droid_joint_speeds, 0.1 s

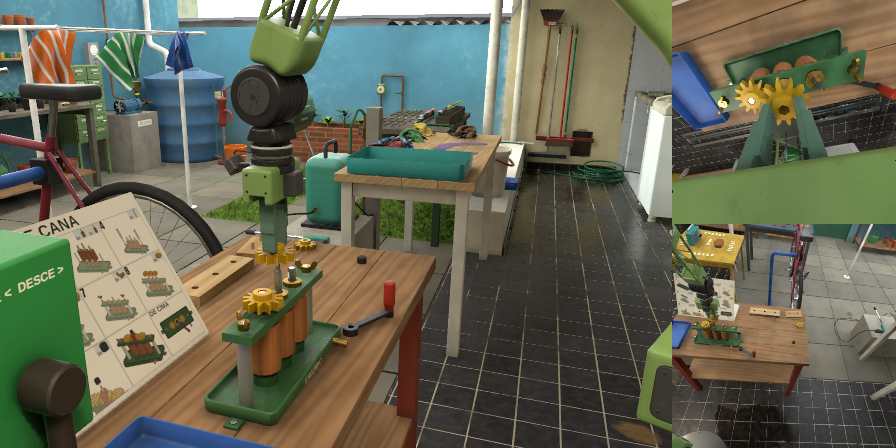R joints -18 39 117 -1 24 -5, 729 213 215, 0 0 -100, 40 -92 0, 26. Torso joints 775. Base. Camera 59 793 524, 65 -70 -29, -73 -68 0

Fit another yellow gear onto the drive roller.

[0.00, 0.07, 0.03, 0.00, -0.10, 0.01, 1.00, -0.001, 0.000, 0.000, 0.00]
